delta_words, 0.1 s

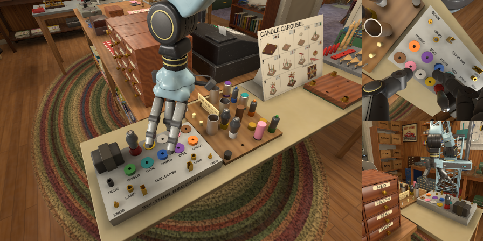R -24 399 436, -1 100 -2, -35 -2 -94, 39, tips 0 -32 176, 30 124 158, 0 30 178, -30 124 158. Camera 560, -2 68 73, 100 3 0

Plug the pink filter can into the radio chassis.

R right 54 down 4 away 10 cw 3 tipright 1 open 1t500500500i500500500m500500500r500500500
